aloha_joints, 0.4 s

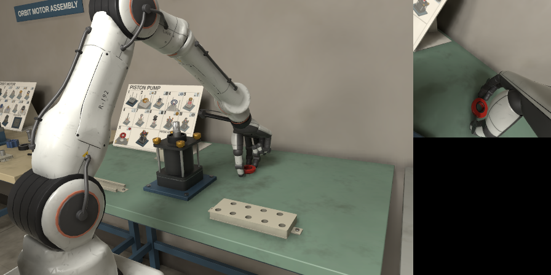R joints 7 25 102 8 18 -21, 731 -42 21, 1 0 -100, 100 -2 1, 68, tips 21 21 177, 34 111 178, 9 111 178, -14 57 94, -30 55 84. Torso joints 406. Base. Camera -225 -462 432, 82 49 -28, 50 -86 -5
[0.115, 0.443, 1.778, 0.140, 0.316, -0.365, 0.50, 0.021, 0.021, 0.177, 0.034, 0.111, 0.178, 0.009, 0.111, 0.178, -0.014, 0.057, 0.094, -0.030, 0.055, 0.084, 0.406, 0.000, 0.000, 0.000]

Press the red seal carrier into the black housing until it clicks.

[0.114, 0.445, 1.791, 0.163, 0.290, -0.375, 0.42, 0.021, 0.026, 0.177, 0.034, 0.103, 0.178, 0.009, 0.103, 0.178, -0.014, 0.057, 0.094, -0.030, 0.055, 0.084, 0.406, 0.000, 0.000, 0.000]
